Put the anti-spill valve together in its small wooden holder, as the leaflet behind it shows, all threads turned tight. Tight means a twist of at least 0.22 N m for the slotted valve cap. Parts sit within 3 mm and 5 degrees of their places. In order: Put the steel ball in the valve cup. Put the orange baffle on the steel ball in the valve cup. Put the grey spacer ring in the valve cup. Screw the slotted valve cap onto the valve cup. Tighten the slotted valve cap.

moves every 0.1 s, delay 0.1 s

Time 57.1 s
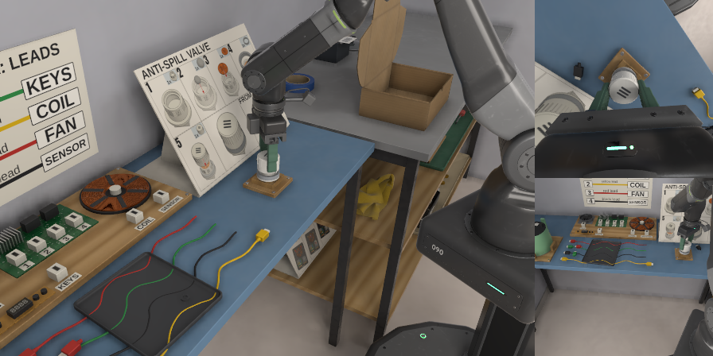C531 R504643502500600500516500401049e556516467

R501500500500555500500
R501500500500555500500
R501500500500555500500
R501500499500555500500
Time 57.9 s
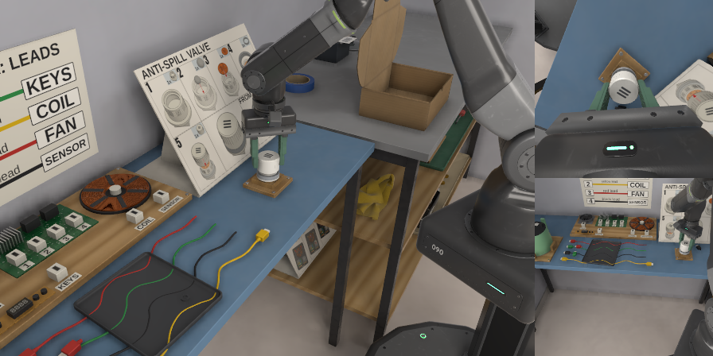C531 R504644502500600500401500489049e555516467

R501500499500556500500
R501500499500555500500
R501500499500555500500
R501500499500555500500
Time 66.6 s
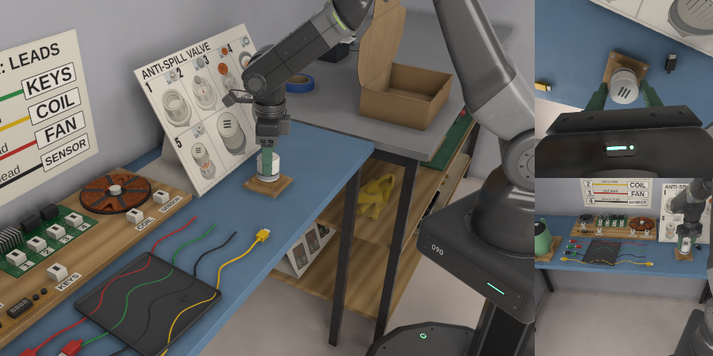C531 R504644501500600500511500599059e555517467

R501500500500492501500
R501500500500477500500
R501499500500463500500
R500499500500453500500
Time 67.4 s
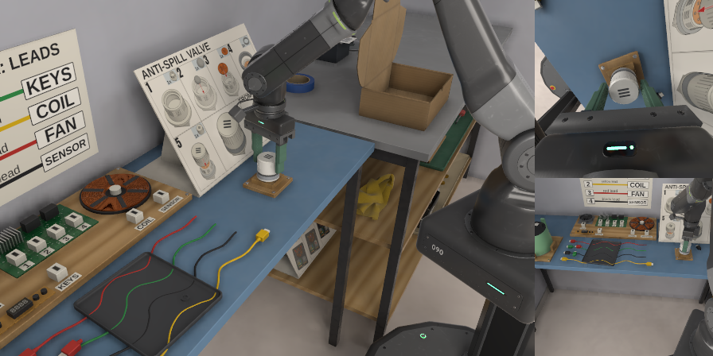C531 R504644502500600500423500564059e555517467

R500500500500445500500
R501499500500445500500
R501499499500446500500
R501499499500446500500
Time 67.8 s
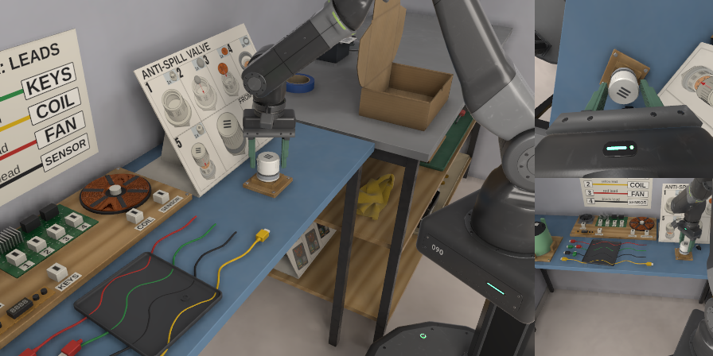C531 R504644502500600500401500489059e555517467

R500499499500446500500
R500499500500446500500
R501500500500446500500
R501500499500446500500
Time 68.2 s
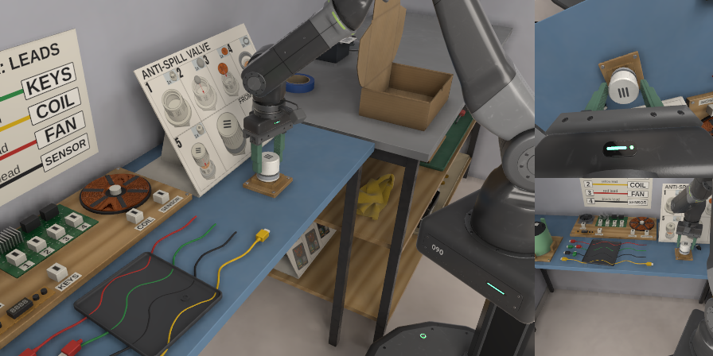C531 R504644502500600500438500422059e555517467

R501499499500446500500
R501499499500446500500
R501499500501446500500
R501499500501446500500
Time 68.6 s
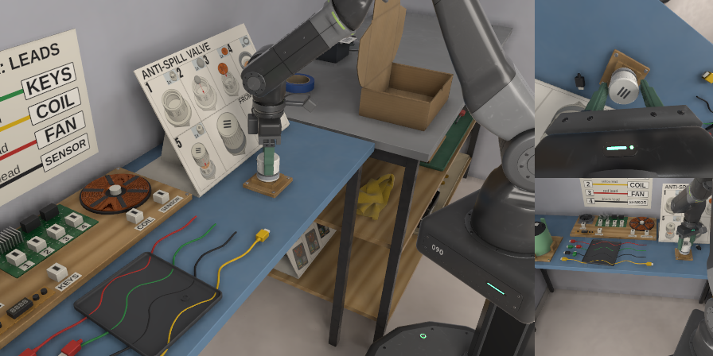C531 R504645501500600500513500401059e555517467

R501499499500446500500
R501499499500446500500
R501499499500449500500
R501499499500456500500
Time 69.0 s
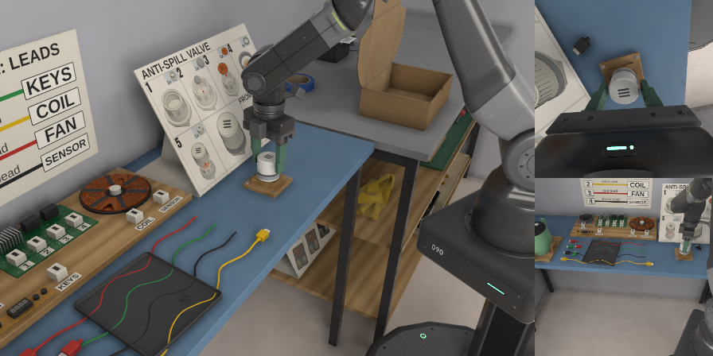C531 R504644501500600500579500439059e555517467

R501500500500469500500
R501500500500485500500
hold
hold
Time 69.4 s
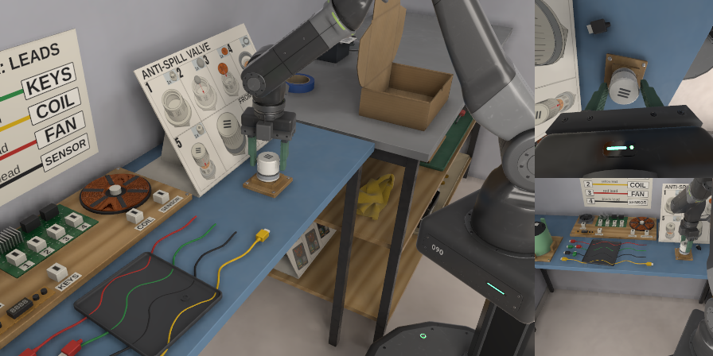C531 R504645501500600500596500473059e555517467

R501499499500501501481
hold
R501499500500500500500
hold
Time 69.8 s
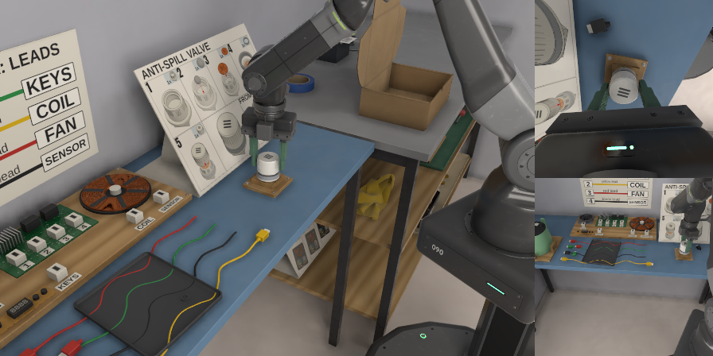C531 R504645501500600500596500472049e555517467

R501499500500502500500
R501499500500516500500
R501499500500531500500
R501499500500543500500
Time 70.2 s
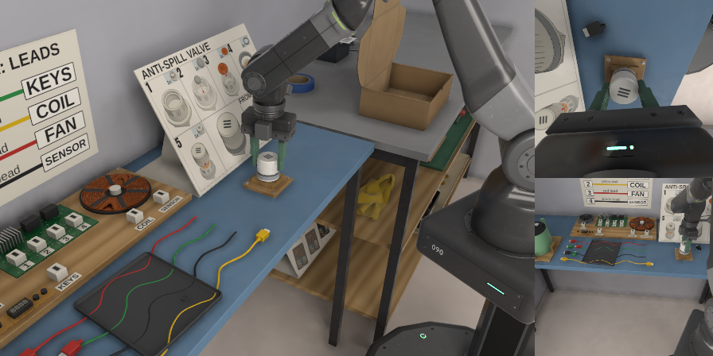C531 R504645501500600500591500458049e555517467

R501499500500550500500
R501500500500553500500
R501500500500554500500
R501499500500554499500
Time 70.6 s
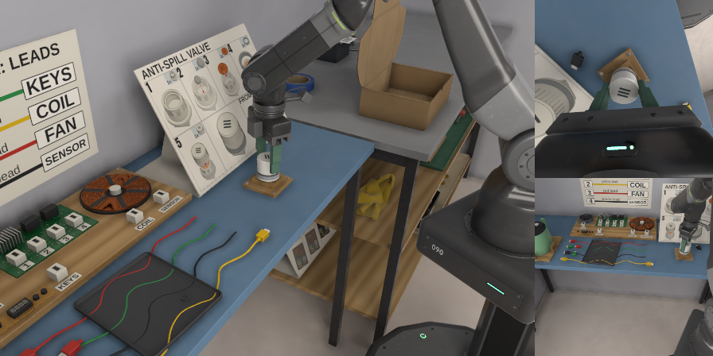C531 R504645501499600500539500408049e555517467

R501499500500554499500
R501500500500555500500
R502500500500555500500
R502499500500554500500
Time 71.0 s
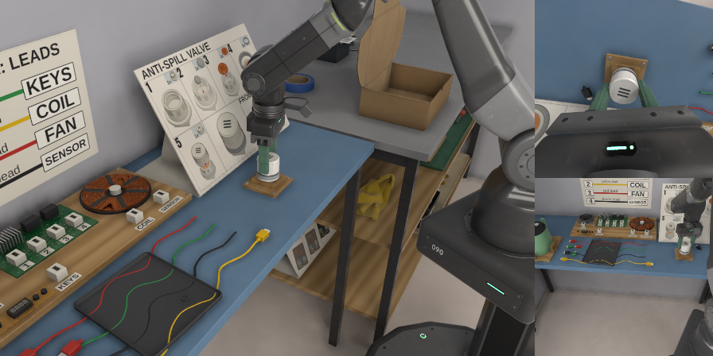C531 R504645502500600500461500408049e555517467

R502499500500554500500
R502499499500554500500
R501500499500554500500
R501500499500554500500
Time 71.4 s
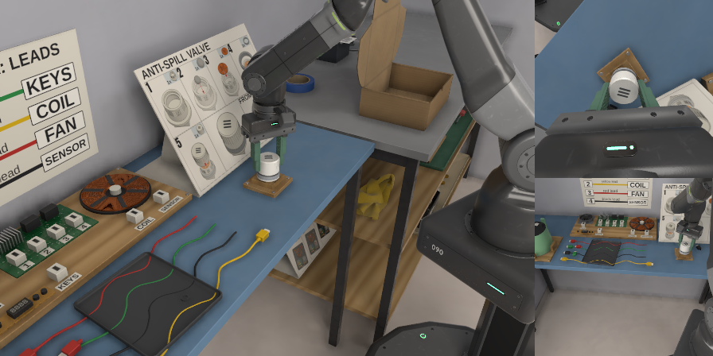C531 R504645502500600500407500463049e555517467

R501499499500554500500
R501499499500554500500
R501499499499555501500
R501499499500555501500
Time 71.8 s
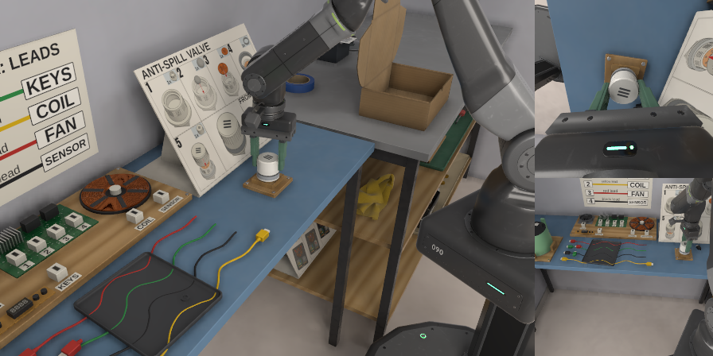C531 R504645502501600500409500540049e555517467

R501499499500554500500
R501499499500554500500
R501500499500553501500
R501500499500548501500
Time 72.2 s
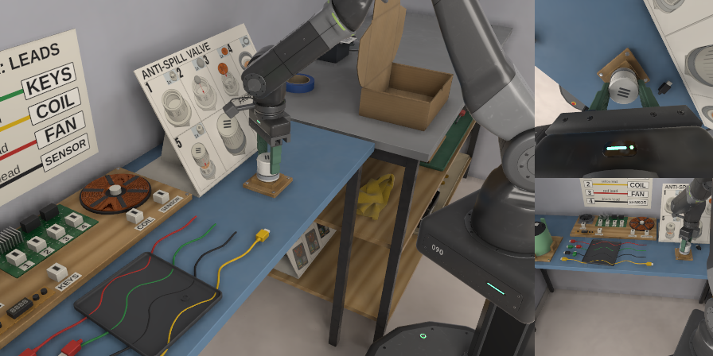C531 R504645502500600500465500594049e555517467

R501499499500539500500
R500499500500523500500
hold
hold
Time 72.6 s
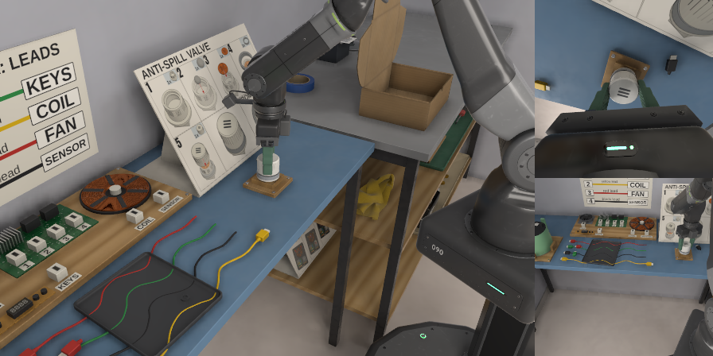C531 R504645501500600500511500599049e555517467

hold
R501499500500500501510
R501499500500500501509
hold
hold
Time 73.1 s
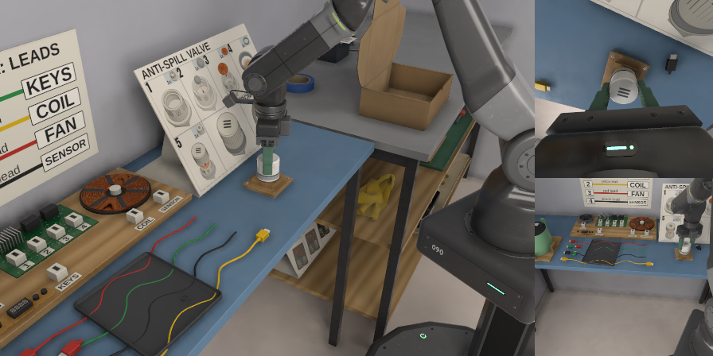C531 R504645502500600500511500599058e555517467

R501500499
hold
R501499499500492500500
R501499500500477500500
R501499500500463500500
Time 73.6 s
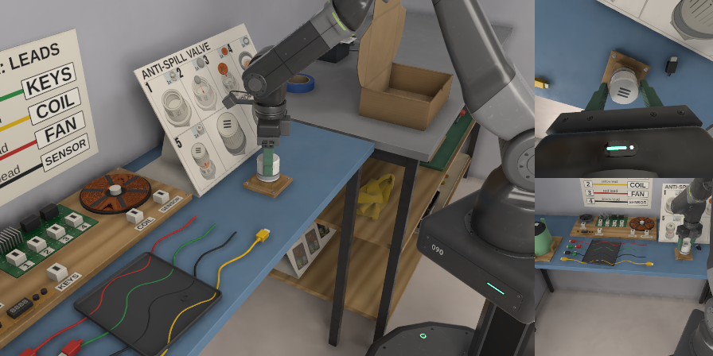C531 R504645501500600500502500600058e555517467

R501500500500453500500
R501499500500448500500
R501499500500447500500
R500499500500447500500
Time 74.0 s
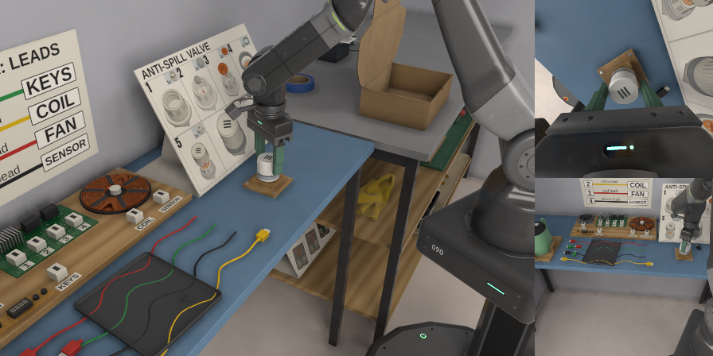C531 R504645502500600500438500578058e555517467

R500500500500446500500
R501500499500446500500
R501499499500446500500
R501499500500446500500
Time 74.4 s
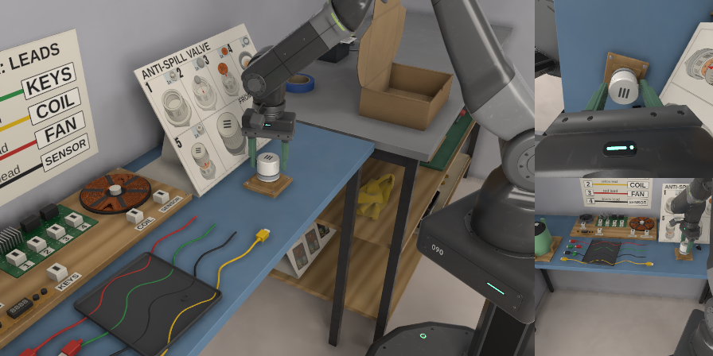C531 R504645502500600500401500511058e555517467

R500499500500446500500
R500499500500447500500
R500499499500447500500
R501499499500446500500
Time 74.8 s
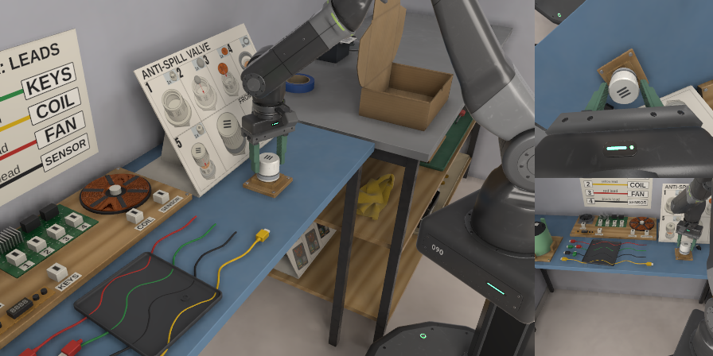C531 R504645502500600500422500437058e555517467

R501499499500446500500
R501499499500446500500
R501500499500446500500
R501500499500447500500
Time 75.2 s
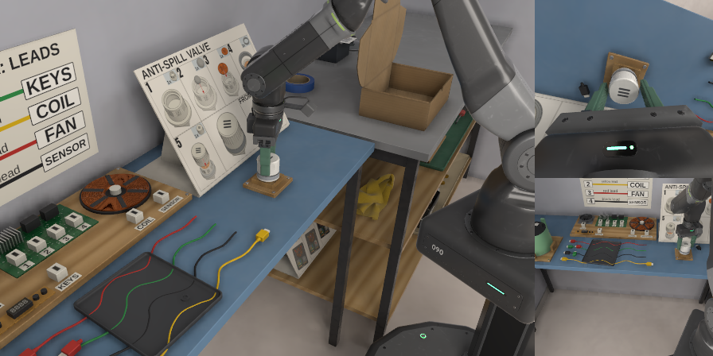C531 R504645502500600500491500400058e555517467

R501499499500447500500
R501499500500446500500
R501499500500446500500
R501499499500450500500
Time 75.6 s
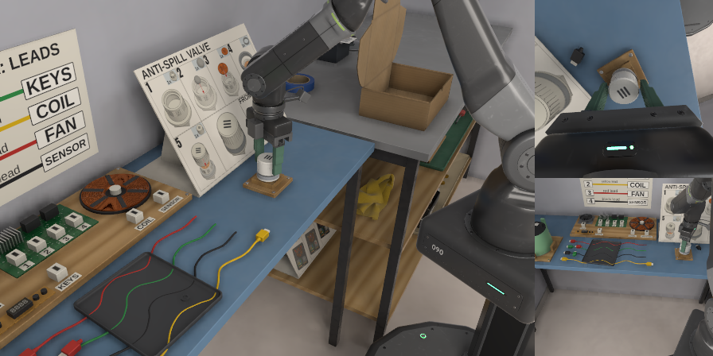C531 R504645502500600500564500423058e555517467

R501499499500456500500
R501500500500469500500
R501500500500485501500
hold
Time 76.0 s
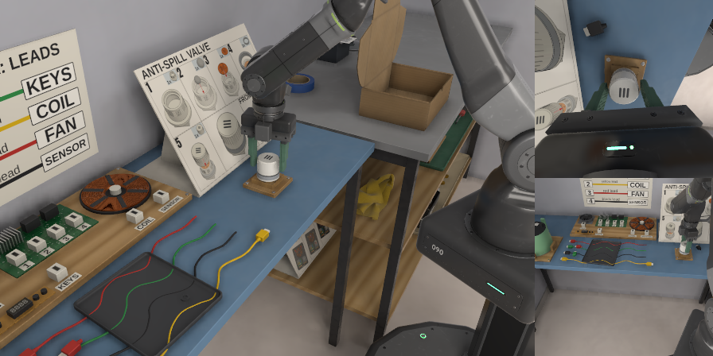C531 R504645501500600500595500468058e555517467

hold
hold
R501499500500501500481
hold
hold
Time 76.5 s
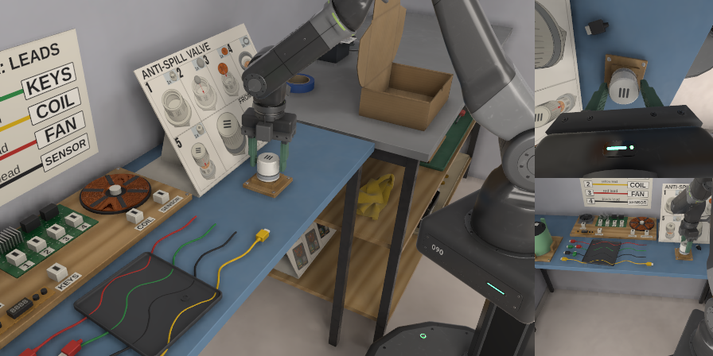C531 R504645501500600500595500469058e555517467

hold
R501499499
hold
R501499499500508500500
R501499499500523500500
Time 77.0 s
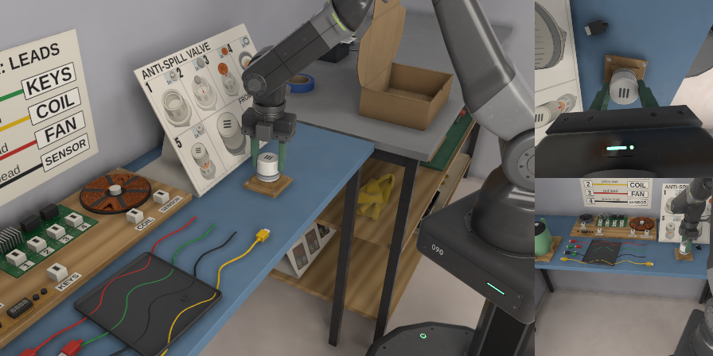C531 R504645501500600500595500469049e555517467

R501499499500537500500
R501499500500547500500
R501499500499552500500
R500500500499554500500
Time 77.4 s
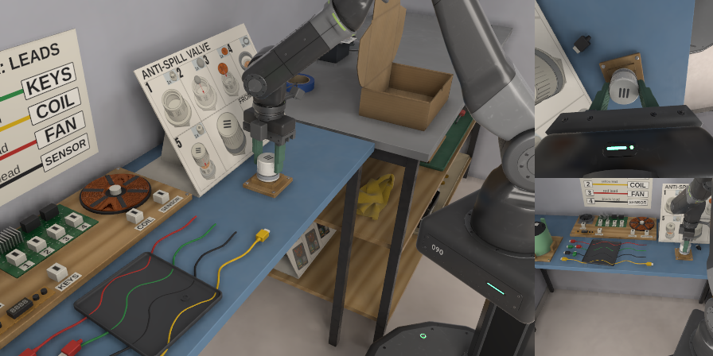C531 R504645501500600501569501428049e555517467

R500500500500554500500
R501499500500554500500
R501499500500554500500
R501499500500554500500
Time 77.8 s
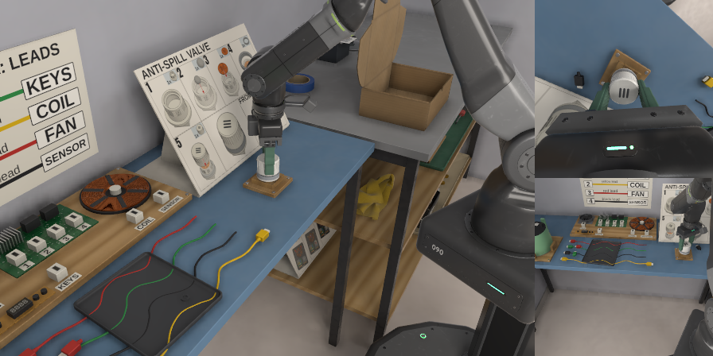C531 R504645502500600500497500400049e555517467

R501500500500554500500
R501500500500555500500
R501500500500555500500
R501499500500554500500
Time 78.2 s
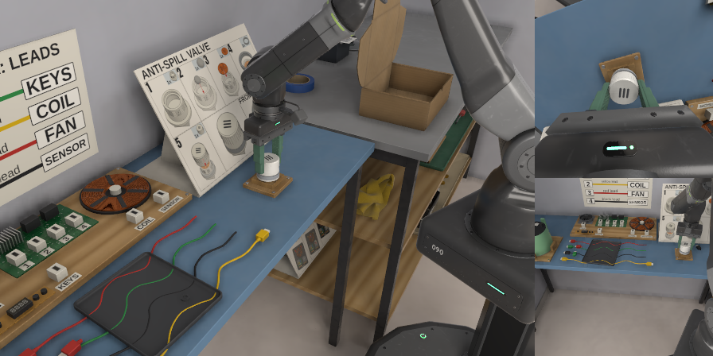C531 R504645502500600500426500432049e555517467

R501500500500554500500
R501500500500554500500
R501500500501554500500
R501500500501554500500
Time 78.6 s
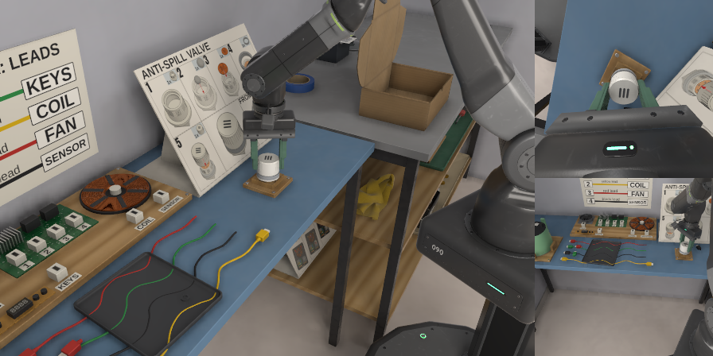C531 R504645502500600499400500505049e554517468

R501499500500550500500
R501499500500544501500
R501499500501534501500
R501499500501522500500
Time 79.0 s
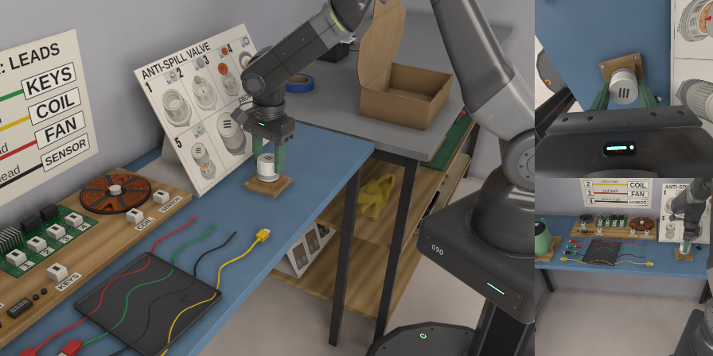C531 R504645502500600499429501570049e555517468

R501499500500514500500
R501499500500511500500
R501499500500510500500
R501499500501510500500
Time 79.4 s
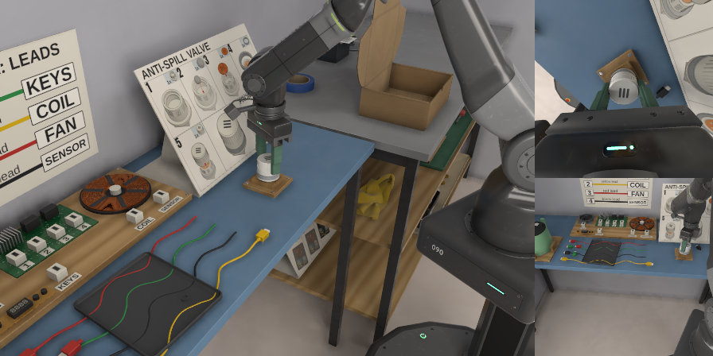C531 R504646502500600499450501586049e555517468

R501499500501510500500
R501499500500511500500
R501499500500509500500
R501499500500507500500
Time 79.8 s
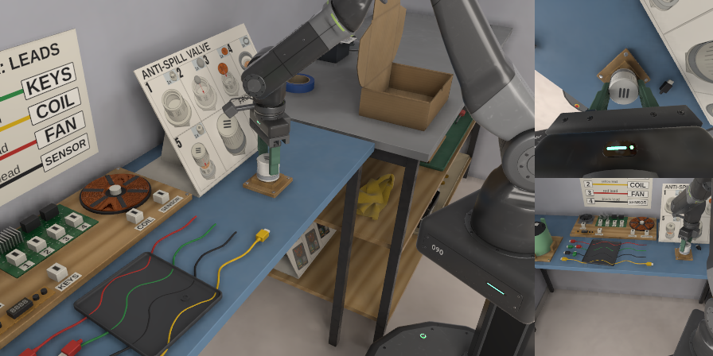C531 R504646502500600500463501593049e555517467

R501499500501505500500
R501499500500499500500
hold
hold
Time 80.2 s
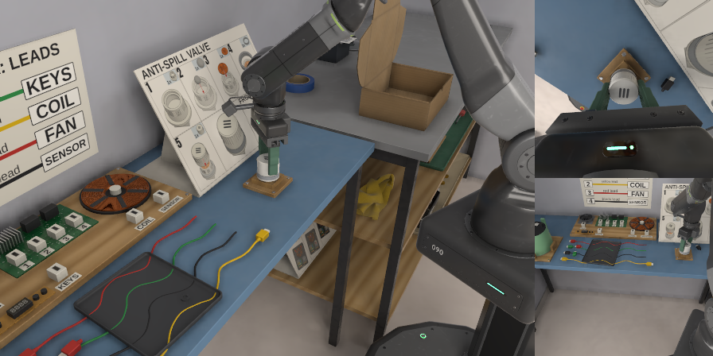C531 R504646502500600499467501594049e555517468

hold
hold
R501499499500500500518
hold
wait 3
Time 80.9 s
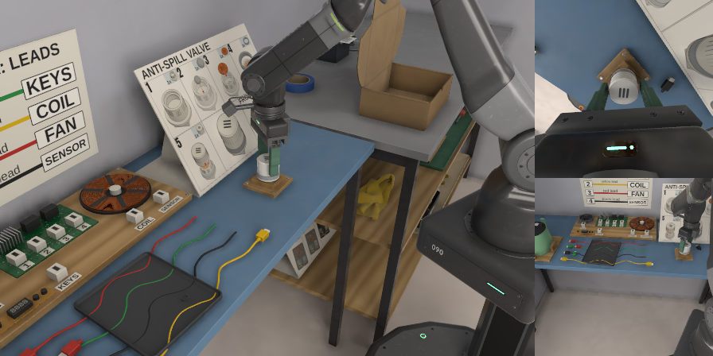C531 R504645502500600499466501594066e554517468

hold
R501498500
R501492500
R501484500
R502472499
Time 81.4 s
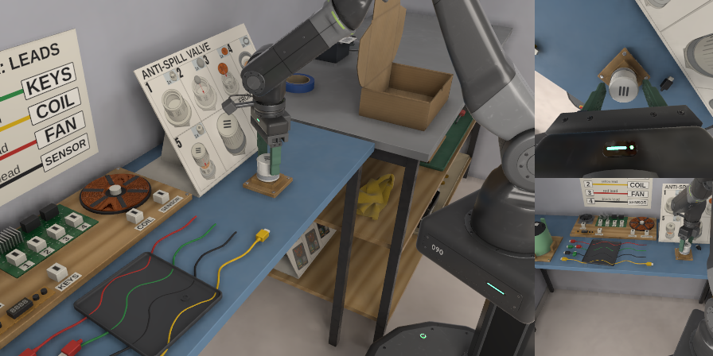C531 R504643502501600499466501594067e555517467

R505465498
R510464497
R515470496
R514479496
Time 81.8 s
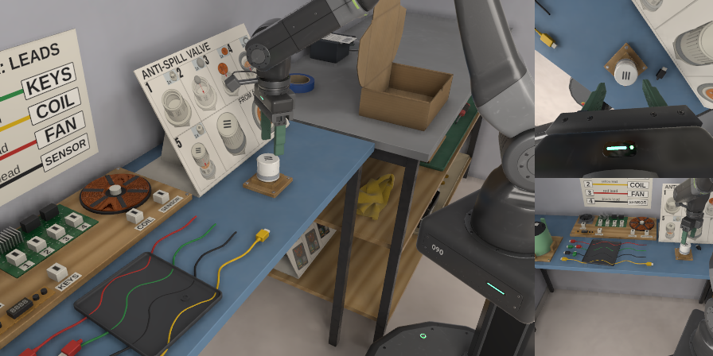C531 R507630501500600499466501594067e564510464

R510488496
hold
R502499499
hold
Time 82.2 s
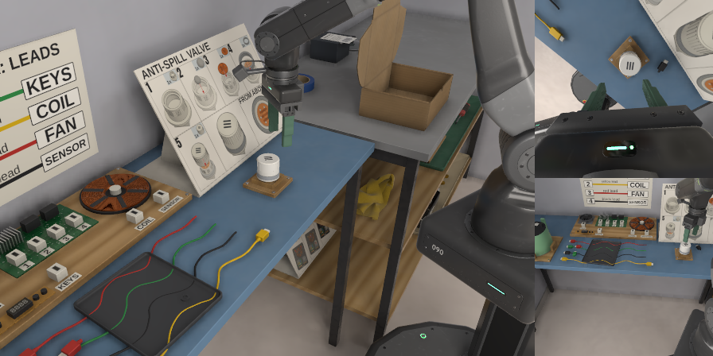C531 R510625500500600499466501594067e569507462

hold
hold
hold
hold
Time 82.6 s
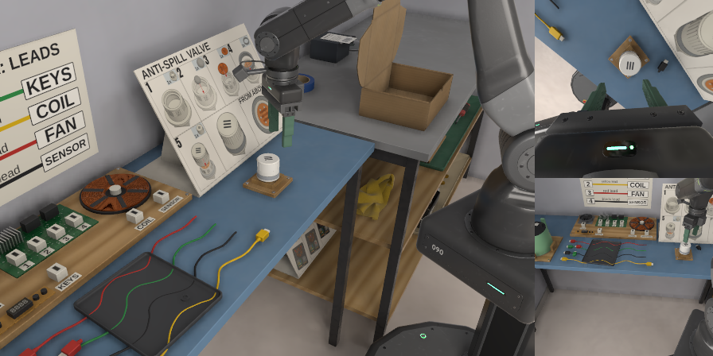C531 R510626500500600499466501594067e569507463

hold
hold
hold
hold
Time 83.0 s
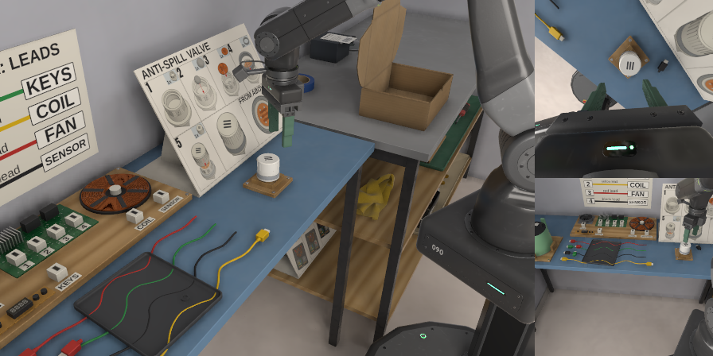C531 R510626500500600499466501594067e569507463

done
